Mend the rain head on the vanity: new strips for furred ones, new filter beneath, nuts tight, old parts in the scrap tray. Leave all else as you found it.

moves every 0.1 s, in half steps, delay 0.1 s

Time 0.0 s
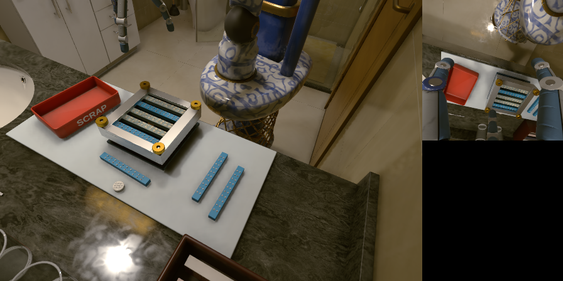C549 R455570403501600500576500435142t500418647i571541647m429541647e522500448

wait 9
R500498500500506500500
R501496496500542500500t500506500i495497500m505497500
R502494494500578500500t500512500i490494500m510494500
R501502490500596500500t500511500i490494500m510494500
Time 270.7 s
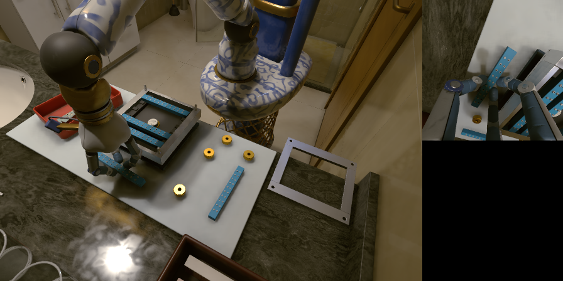C549 R452606329500600500552500585016t500480647i511509646m488508645e484527402

R501414504502520499500
R507432512503554497500
R512462522504584495500
R515482534504600495500
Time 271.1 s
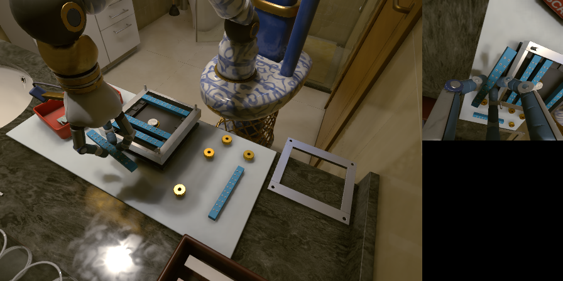C549 R453591331502600501573498568016t500480647i511509646m488508645e488523404

R516492538504604495500
R518496539502604492500
R519498539500604492500
R519500541500604492500
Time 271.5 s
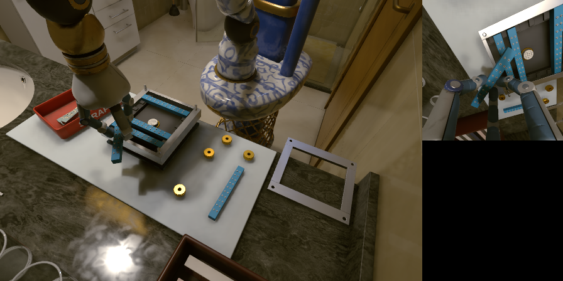C549 R456590339506600499600494499016t500480647i511509646m488508645e493516411

R519500541498604493500
R518500539498604493500
R517502541497604495500
R517504541495604494500
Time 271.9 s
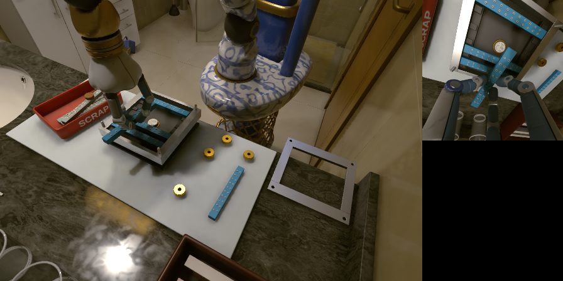C549 R460590347508599492570489430016t500480647i511509646m488508645e501509419

R519506539495604496500
R520512537494604498500
R517518532494602498500
R513522525494596498500
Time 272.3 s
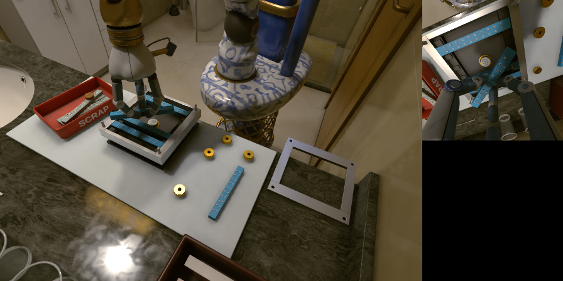C549 R464592354501599485511485402016t500480647i511509646m488508645e508505426

R508526515496586501500
R504518507498552501500
R501506502500520500500
hold
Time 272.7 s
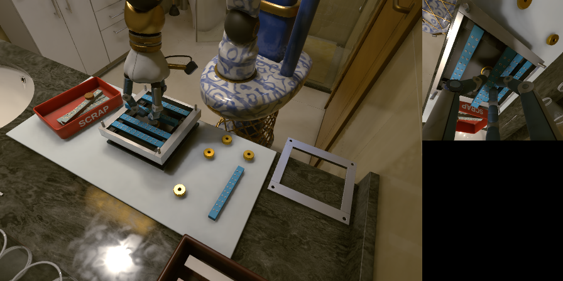C549 R465596358491598484455481413016t500480647i511509646m488508645e513503430

hold
R502504501501498498500t500506498i498495498m502496499
R500510500502498499500
R500514500502498499500
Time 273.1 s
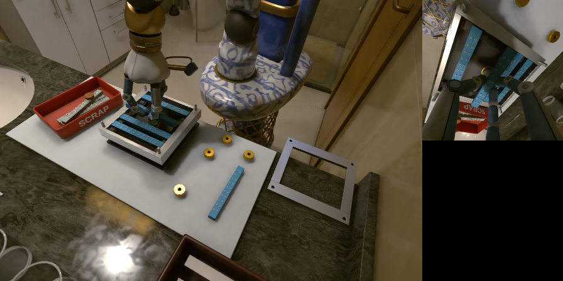C549 R466597358492598484454482413016t500480647i511508646m488508646e513503429

R500516500i497497498m503497498
R500516500
R500516500
R500510500
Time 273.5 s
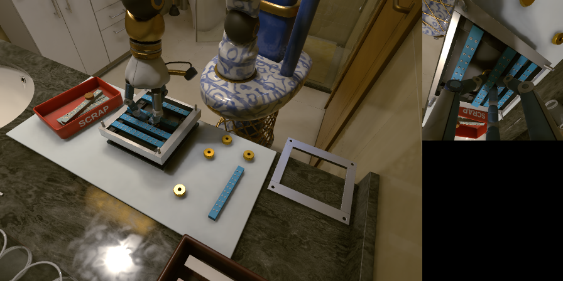C549 R466600358493599485455484412016t500480647i511508646m489508646e512504428

hold
hold
Rt500503499i499498499m501498499
R501500502t500499500i500499500m500499500
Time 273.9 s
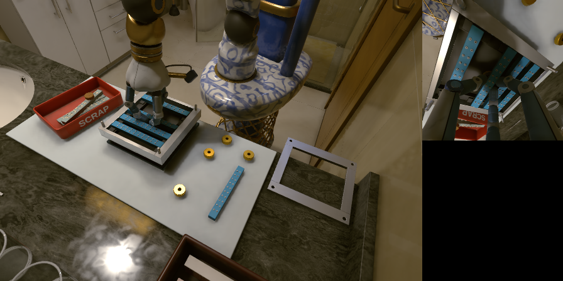C549 R466601358493599485455483412016t500480647i511509645m489509645e512504428

Ri501500500m499500500
R501500504t500498500i502501500m498501500
R501500504t500498500i502501500m498501500
Rt500497500i503501500m497501500
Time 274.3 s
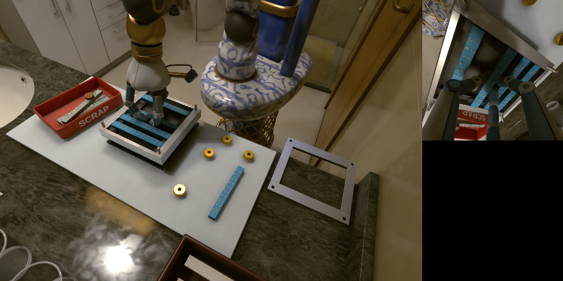C549 R466601359493599485455483412020t500479647i512510646m488510645e512503428

R501496502i504501500m495501500
R502492501i505500500
R502488501i504500500
R500486500m498501501
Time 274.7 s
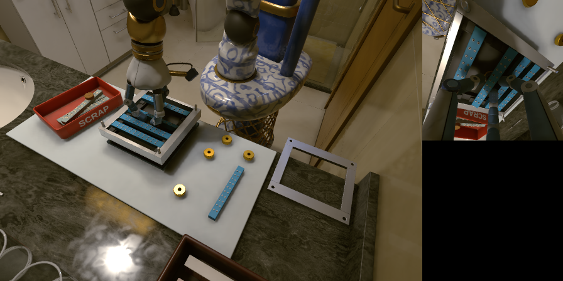C549 R466600359493599485455483412026t500476647i516511646m484511645e512503429

R498482499i502501501m498500501
R498482499i502500501m498500501
R500488500i502500501m498500501
hold
